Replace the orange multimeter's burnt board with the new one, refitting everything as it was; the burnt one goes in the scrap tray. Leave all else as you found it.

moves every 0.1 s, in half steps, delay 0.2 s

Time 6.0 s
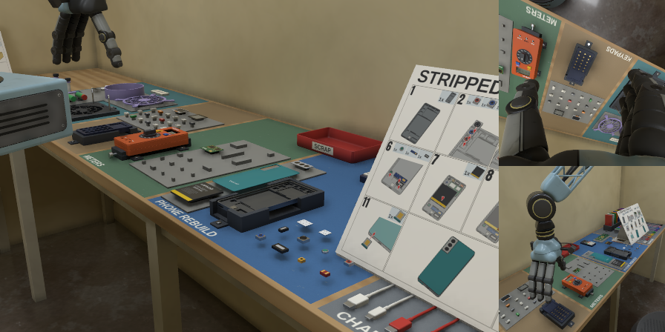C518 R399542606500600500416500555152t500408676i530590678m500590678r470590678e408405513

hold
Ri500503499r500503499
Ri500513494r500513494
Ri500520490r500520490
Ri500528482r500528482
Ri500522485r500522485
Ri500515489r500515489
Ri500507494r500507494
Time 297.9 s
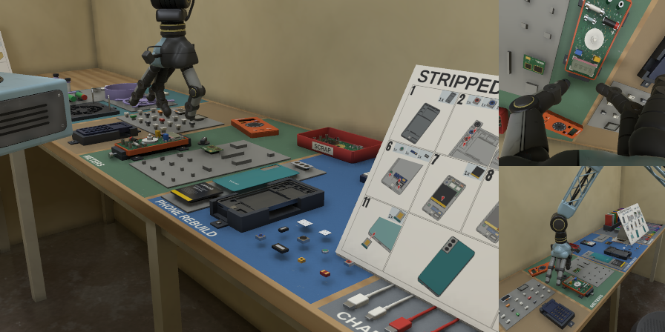C518 R458572591500600500416500554054t500460676i530624657m500538678r470625657e442416514

R605500576500424500500
R603502575503426499500
R599502573503430499500
R591504566503444499500
R581514559501460498500
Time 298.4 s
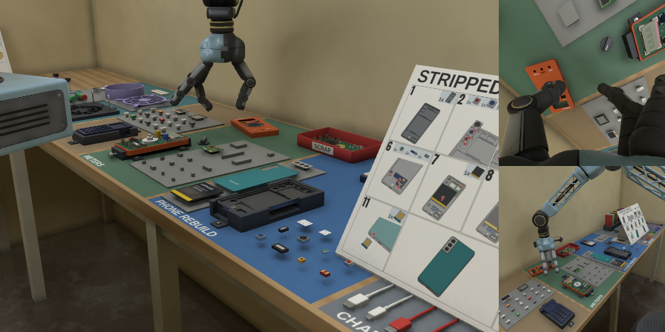C518 R485573610499600500401499489059t500458676i530624657m500540678r470625657e464435517

R556530542501478498500
R531542524
R511538509
R503524503
R497512501
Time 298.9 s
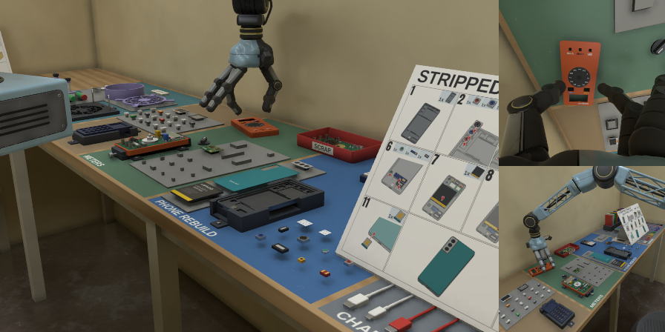C518 R500579621499600499407499464059t500458676i530624657m500540678r470625657e473455523

hold
hold
R498498499
R498498499500498500500
hold
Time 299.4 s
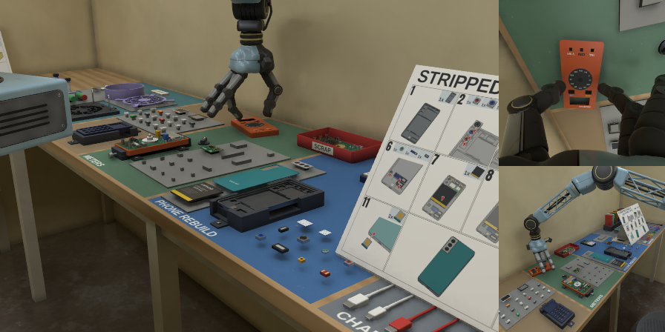C518 R500581622500600500407500464059t500458676i530624657m500540678r470625657e474457524

hold
hold
R499508502
R498516504
R498518504
R499514502
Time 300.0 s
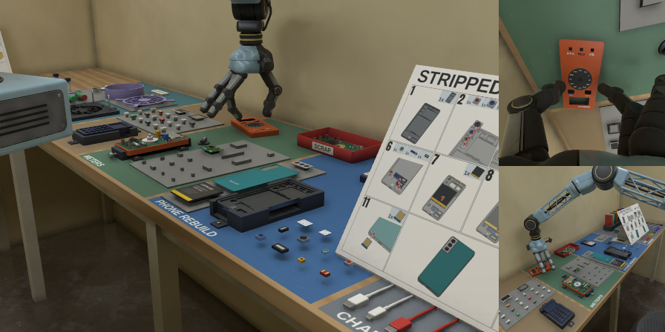C518 R500582622500600500407500464059t500458676i530624657m500540678r470625657e474457524

R498510499
R498508499
R500506500500498500500
R500504500
hold
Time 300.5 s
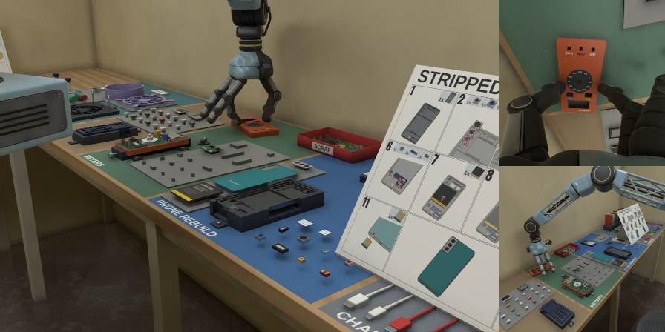C518 R500585622500600500407500463059t500458676i530624657m500540678r470625657e474460525

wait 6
Rt500504500m500497500
Rt500505500m500495500
Rt500505500
Rt500505500m500495500
Rt500507499i500499500m500489498r500499501
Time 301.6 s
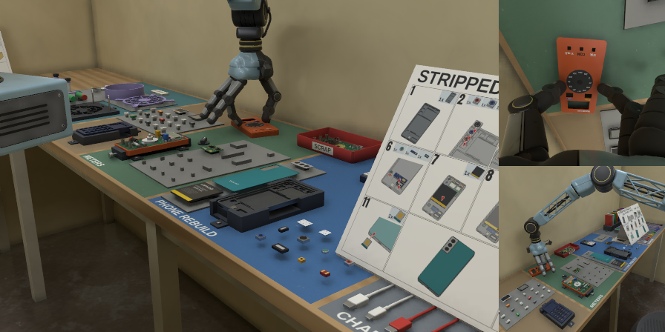C518 R500586622500600500407500463054t500460676i530624657m500538678r470625657e474460525

Rt500522493i500496504m500467489r500495504
Rt500536486i500493506m500447475r500493506
Rt500540483i500492506m500442470r500492506
R500498500i500492506r500492506
R500492500i500492506r500492506
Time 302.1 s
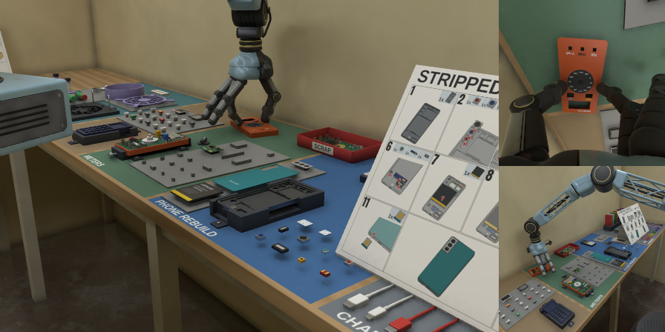C518 R500586622500600500407500463052t500462676i530620661m500537678r470620661e474460525

R500486500i500492505r500492505
R501484498i500492505r500492505
R501488498i500492505r500492505
R500492500i500492505r500492505
Ri500492505r500492504
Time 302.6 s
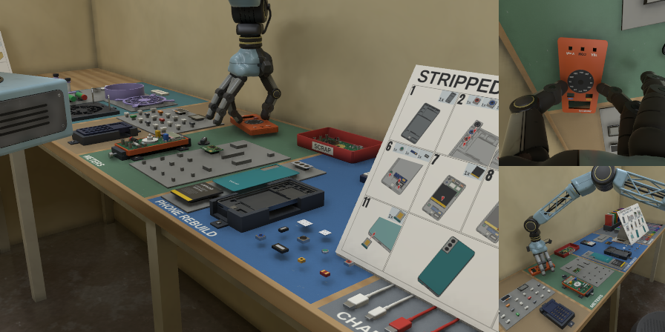C518 R500583622500600500407500463052t500462676i530607670m500538678r470608669e474459524

Ri500494503r500492504
R500500500r500493504
R500492500
R500480500i500497501
R499460497
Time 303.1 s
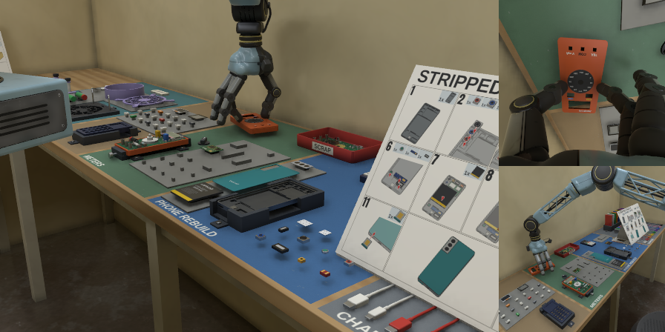C518 R500583622500600500407500463052t500462676i530598675m500538678r470597675e473458524

R495442496
R477440482500508500500
R446456459500522500500
R416478438500540500500
R401492427500560500500
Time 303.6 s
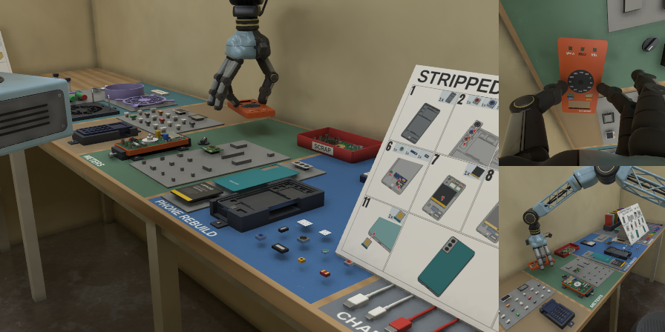C518 R497571620500600500406500466052t500462676i530595676m500538678r470595677e472450521

R398498423499572502500
R398498423499578502500
R398498423497578501500
R395498424497578501500e413432491
R397500425499576502500e413438491
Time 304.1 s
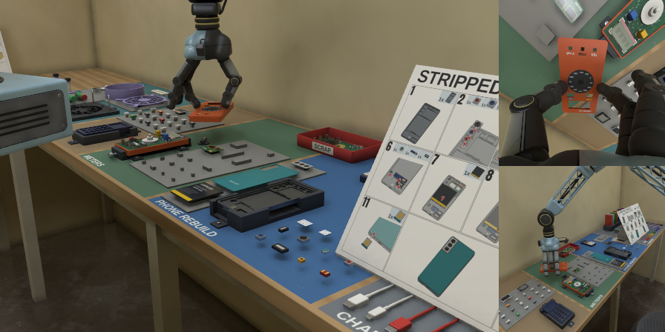C518 R471570601500600501403500524052t500462676i530595676m500538678r470595677e458427515

R403500427499572502500
R412502431497558501500
R421506440497540503500
R438518456499524502500
R464532473
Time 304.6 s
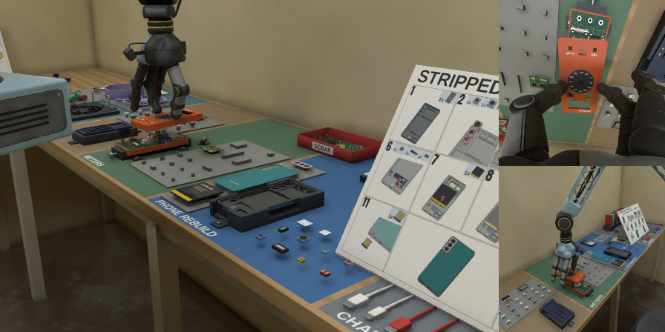C518 R446570582500600500435500576052t500462676i530595676m500538678r470595677e436411511

R483538488
R494532498
R500516500
R502506501
hold
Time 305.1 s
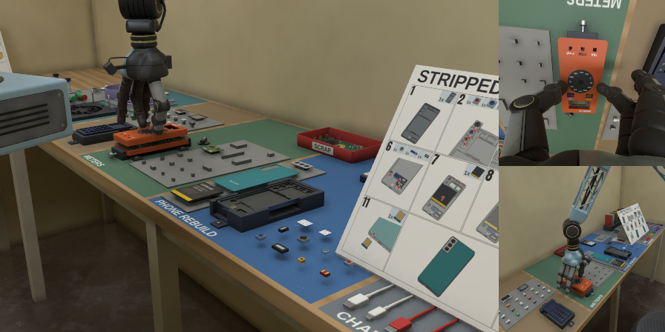C518 R439578577499600500440500580052t500462676i530595676m500538678r470595677e431411514

hold
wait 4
R501502498
R501504498
R500506500
R500506500
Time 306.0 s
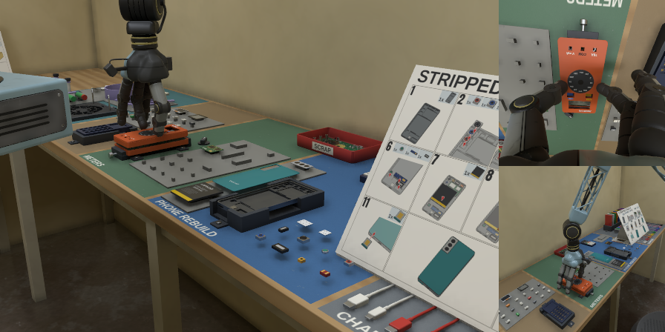C518 R440578577499600500440499580052t500462676i530595676m500538678r470595677e431412514

R500506500
hold
R500502500
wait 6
R500508500
R500514500
R500518500
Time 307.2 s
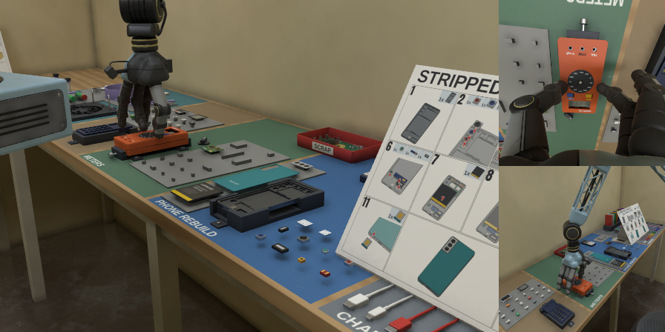C518 R440579577499600500440499580052t500462676i530595676m500538678r470595677e432413515

R500524500
R500528500
R500532500
hold
R501530498
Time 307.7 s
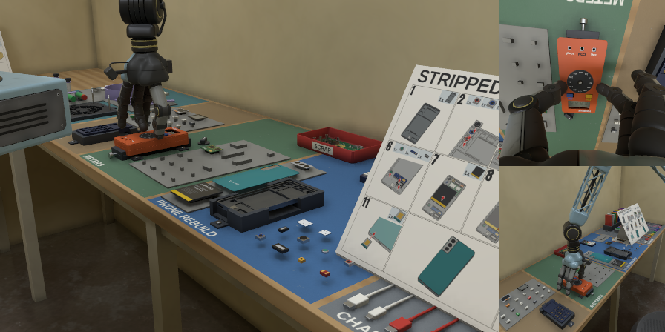C518 R440580577500600501440499580053t500461675i530595676m500537678r470595677e432413516

R501518498
R501508498
R501500498
R501496498
R501494498
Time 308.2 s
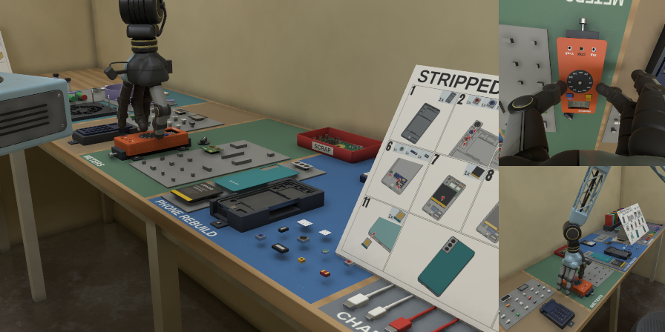C518 R439580577499600501440499580053t500461675i530595676m500537678r470595677e432413515

hold
hold
R500498500t500537486i500502499m500446474r500503498
Rt500522494i500514493m500466488r500514492
R500500500t500504499i500523486m500493498r500517491
R500498500t500497501i500522486m500503500r500522486
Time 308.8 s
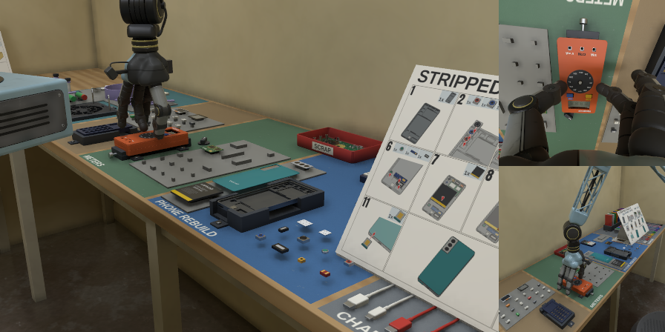C518 R440580577499600501440499580053t500461675i530595676m500537678r470595676e432413515

R500490500t500496501i500516489m500504500r500517487
R501482498i500510492r500512490
R499480497m500502500r500507494
R500484500t500499500
hold
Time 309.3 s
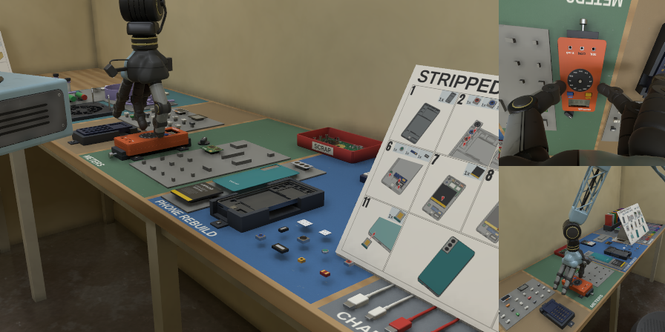C518 R440578577499600500440499580058t500458676i530623659m500540678r470621660e432412514

R500496500
hold
hold
R507496503500502500500t500502500m500498500
R517492507500506500500t500506500m500495500
R526492511500514500500t500509500m500492500
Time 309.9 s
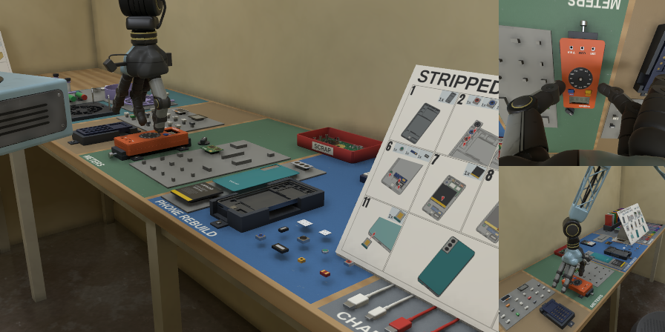C518 R440576577499600500440499580059t500458676i530623658m500540678r470624657e431410513

R533494514500522500500t500511500m500489500
R540496517500530500500t500512500m500488500
R548498521500538500500t500513499m500488500
R553500523500546500500t500513500m500488500
R557500525500550500500t500505498i500501499m500494498r500499501
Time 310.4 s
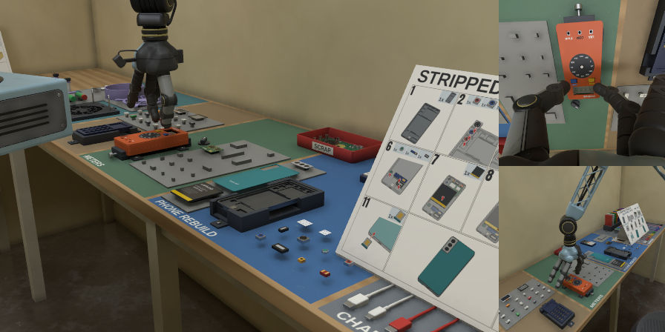C518 R447574580499600500453500588038t500468676i530623658m500529678r470624657e433411513

R557500525500548500500t500517494i500498501m500476490r500495505
R555502524501546498500t500502500i500501498m500499500r500501500
R551504522501544498500t500504499i500502498m500495499r500499500
R548506521501540498500t500515494i500502498m500481491r500498501
R541520516501528498500t500499501i500505495m500502501r500502498
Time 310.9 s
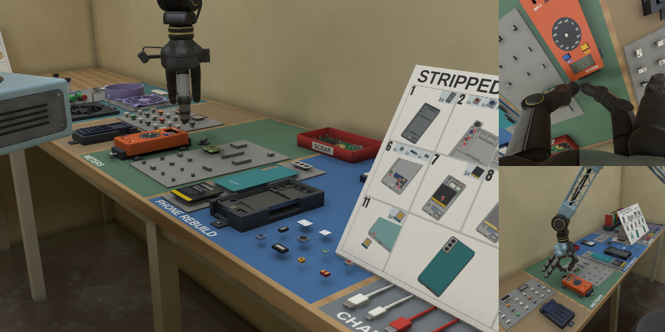C518 R461574586499600500494500600001t500484673i530619662m500509673r470623659e435416517

R529534513500514500500t500508497i500503498m500489496r500502498
R517534507t500494503i500505496m500511505r500509492
R507524503i500505496m500509504r500505496
Ri500504496
R498504499i500502498r500502498
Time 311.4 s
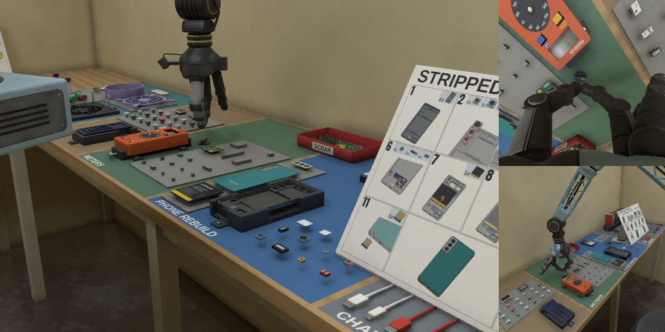C518 R470580590499600500515500599000t500487673i530621660m500507674r470619662e438423522

Ri500503497
hold
hold
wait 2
R500508500
R500518500500502500500
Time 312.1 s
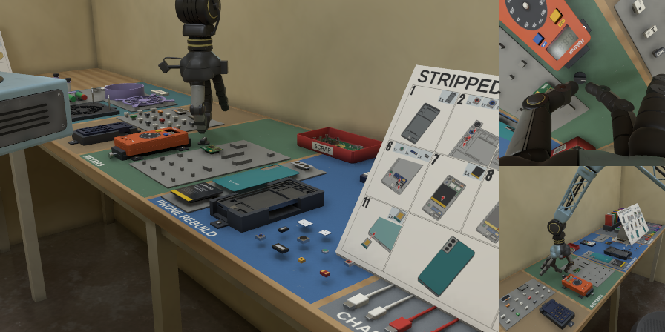C518 R470581590500600500515500599011t500482676i530622659m500516678r470624657e438423523

R498520499
R498516499
R500510500
R500508500
R500506500
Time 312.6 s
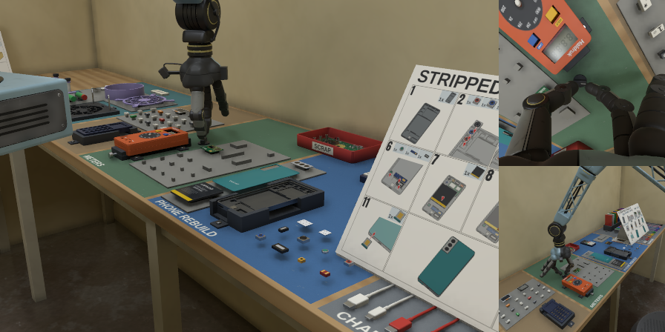C518 R470585590500600500516500599011t500482676i530622659m500516678r470624657e439425525

R501504498
hold
R500502500
hold
hold
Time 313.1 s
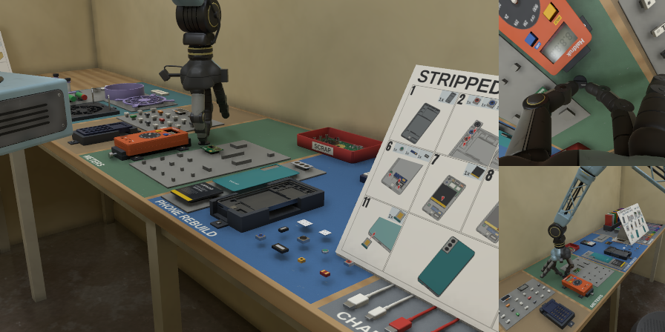C518 R470586590500600500516500599011t500482676i530622659m500516678r470624657e439426525

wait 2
Rt500499500
Rt500499501
Rt500498501
hold
Rt500501500i500503498m500499500
Rt500505500m500496500
hold
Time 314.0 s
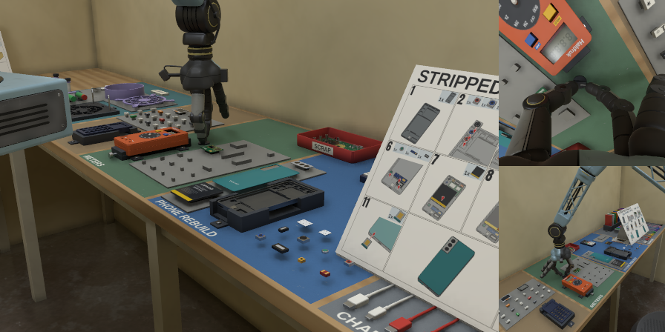C518 R470586590500600500516500599012t500481676i530622659m500516678r470624657e439426525

Rt500505500m500496500
Rt500505500m500499500
Rt500506497i500499501m500491496r500499501
Rt500519490i500494505m500470484r500495504
Rt500531481i500493506m500452468r500493506
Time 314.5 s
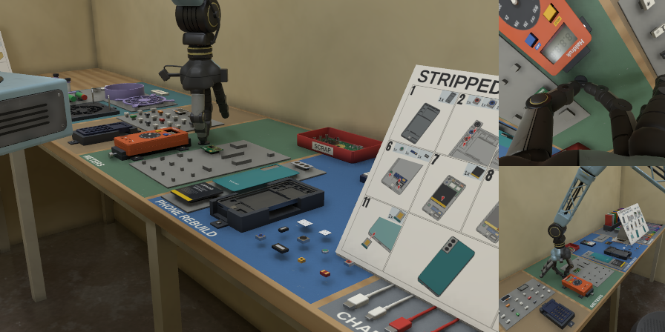C518 R470586590500600500516500599005t500486676i530624657m500514678r470624657e439426525

Rt500536478i500492506m500447461r500492506
R500496500i500492506r500492506
R501490498i500492506r500492506
R500484500i500492505r500492505
R500484500i500492505r500492505
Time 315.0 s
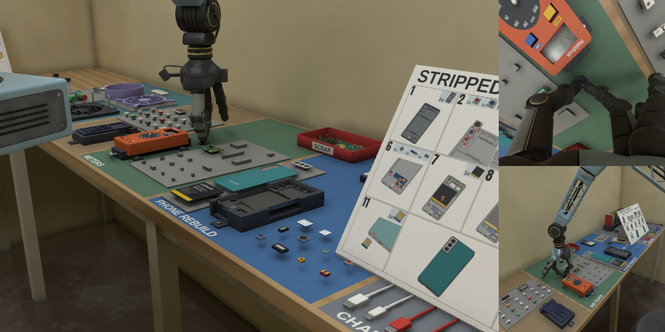C518 R470586590500600500516500599005t500486676i530616664m500514678r470616664e439426525

R500490500i500492505r500492505
Ri500492505r500492505
Ri500492505r500492505
Ri500492504r500493504
R500498500
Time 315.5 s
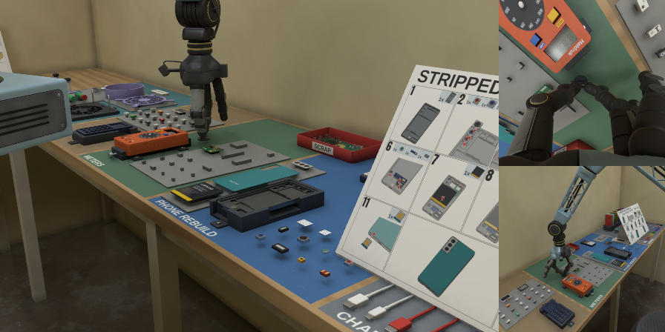C518 R470583590500600500516500599005t500486676i530604672m500514678r470604672e439425524

R500486500
R500472500i500497501
R496452498
R489442495500506500500
R466450483500524500500
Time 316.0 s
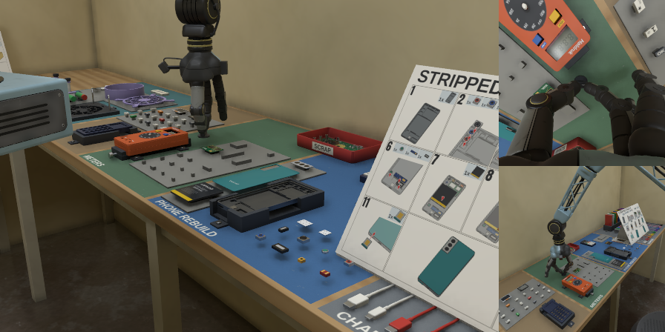C518 R470580590500600500516500599005t500486676i530596676m500514678r470597676e438423523

R437472470498544499500
R418490462498562499500
R415496461500570500500
R421500461500568500500e422476494
R430502465500560500500e429482498
